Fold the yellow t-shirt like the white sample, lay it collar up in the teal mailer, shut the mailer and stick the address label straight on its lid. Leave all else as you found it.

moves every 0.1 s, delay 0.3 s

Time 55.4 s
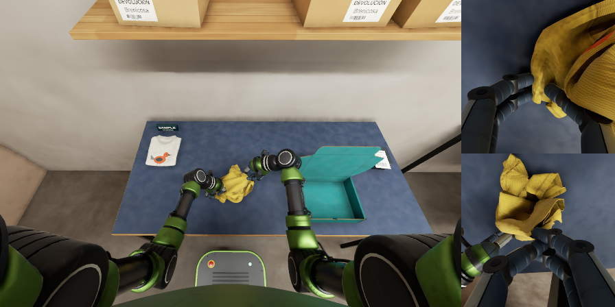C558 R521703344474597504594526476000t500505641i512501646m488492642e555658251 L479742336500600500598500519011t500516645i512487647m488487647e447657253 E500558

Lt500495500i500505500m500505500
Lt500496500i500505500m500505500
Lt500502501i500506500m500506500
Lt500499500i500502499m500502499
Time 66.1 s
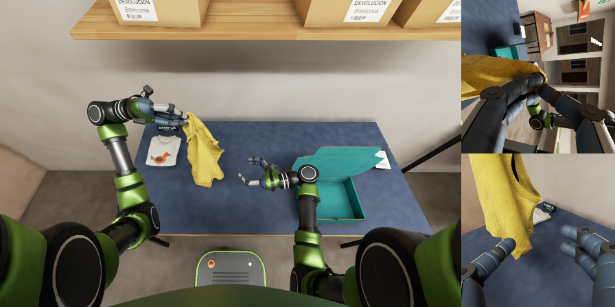C558 R514676341420525554556501583055t500463646i512535647m488535646e555658240 L463610348595531504531408475000t500507644i512497646m488497646e432650279 E500558

hold
hold
R501499499
hold
R501499499
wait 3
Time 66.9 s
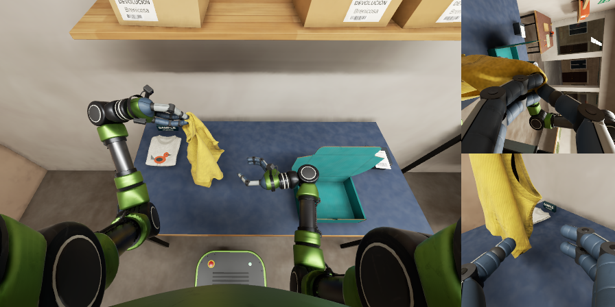C558 R514676341420526554556500583055t500463646i512535647m488535646e555658240 L463610348595531505532408475000t500507644i512497646m488497646e432650279 E500558

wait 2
R496503507501497502500t500504500i500496500m500496500
R491508515502494504500t500512500i500488500m500488500
R485513523503490506500t500512500i500488500
R482516527504487508500t500504499i500497499m500497500
R479516529505484509500t500515495i500488497m500489497
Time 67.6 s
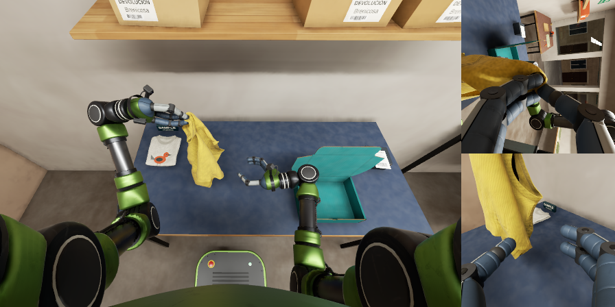C558 R514677341420525554556500583053t500464646i512535647m488534646e555658241 L463610348595531505532408475000t500507644i512497646m488497646e432650279 E500558

R477514527505484509500t500504499i500497499m500498500
R473511524504489506500t500515495i500488497m500489497
R469509519502494503500t500496503i500502502m500501502
R469506514t500505499i500495499m500495499
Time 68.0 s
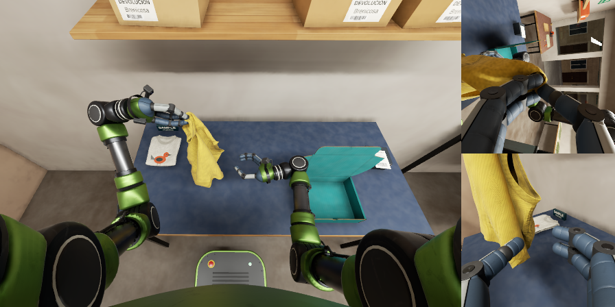C558 R508682350411515542543501590030t500476644i512524646m488524646e557657258 L463610348595531505532408475000t500507644i512497646m488497646e432650279 E500558

R473503509t500492503i500505502m500504502
R483501504
hold
hold
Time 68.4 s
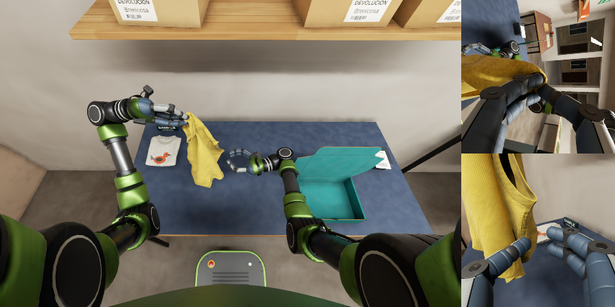C558 R497685357406508533533500594019t500483644i512518646m488519646e556653273 L463610348595531505532408475000t500507644i512497646m488497646e432650278 E500558

hold
hold
hold
hold
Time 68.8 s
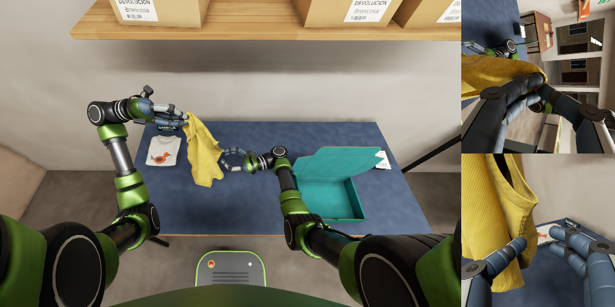C558 R493686359406509533533500594027t500477645i512522647m488521647e555653275 L463610348595531505532408475000t500507644i512497646m488497646e432650278 E500558

R496499499t500497500i500503500m500504500
R492500500
R488500500
R486499500
R485499500
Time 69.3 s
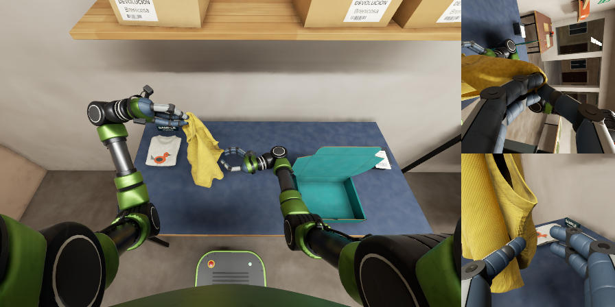C558 R492686359406509533533500594030t500476645i512523647m488523647e554653275 L463610348595531505532408475000t500507644i512497646m488497646e432650278 E500558

R485499500
R487499500
R489499499
R493499499
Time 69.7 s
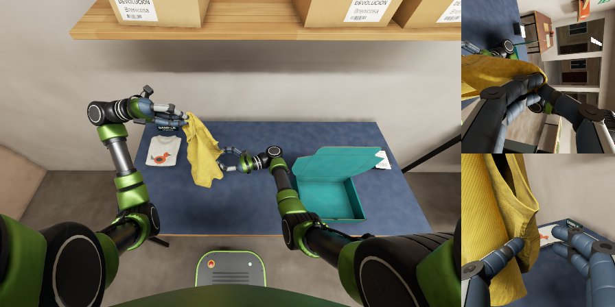C558 R487686359406509533533500594034t500474645i512525647m488525647e553652276 L463610348595531505532408475000t500507644i512497646m488497646e432650278 E500558

hold
hold
hold
hold
